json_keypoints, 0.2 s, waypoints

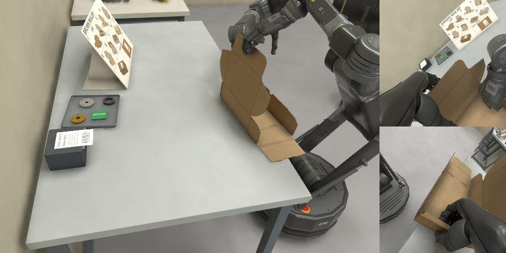R 415 -102 843, 1 -18 -98, -6 98 -18, 18, tips 16 34 123, 21 66 125, 4 67 125, -12 69 122, -28 66 109. L 433 22 1078, 7 -1 -100, -98 19 -7, 88, tips 15 4 125, 21 -98 126, 4 -98 125, -12 -99 122, -28 -99 105. Base. Camera 925 904 1551, -21 -73 -65, -97 24 4
{"right": {"points": [413.2, -80.8, 961.6, 416.1, -120.5, 846.8, 413.8, -83.3, 840.1], "thumb": [15.9, 33.5, 122.7], "index": [21.0, 65.5, 125.1], "middle": [3.8, 67.3, 124.8], "ring": [-12.0, 68.9, 121.7], "little": [-27.7, 66.3, 109.2]}, "left": {"points": [425.6, 23.7, 1198.2, 380.7, 31.9, 1074.9, 486.2, 12.0, 1082.1], "thumb": [15.0, 4.5, 124.7], "index": [21.3, -98.0, 125.8], "middle": [4.0, -98.3, 125.4], "ring": [-12.4, -99.3, 121.8], "little": [-27.9, -98.9, 105.2]}, "base": [0.0, 0.0, 0.000]}

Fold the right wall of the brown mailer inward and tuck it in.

{"right": {"points": [413.0, -80.4, 963.4, 415.4, -112.5, 847.2, 414.1, -90.7, 843.3], "thumb": [15.9, 44.4, 119.7], "index": [21.0, 57.8, 123.1], "middle": [3.8, 63.4, 123.7], "ring": [-12.0, 67.8, 121.2], "little": [-27.8, 64.2, 109.2]}, "left": {"points": [425.4, 24.0, 1198.2, 380.5, 32.3, 1074.9, 486.2, 12.3, 1082.1], "thumb": [15.2, 4.3, 124.5], "index": [21.4, -98.5, 125.2], "middle": [4.0, -98.2, 125.8], "ring": [-12.4, -99.2, 121.8], "little": [-27.7, -99.1, 104.5]}, "base": [-0.1, 0.0, 0.000]}
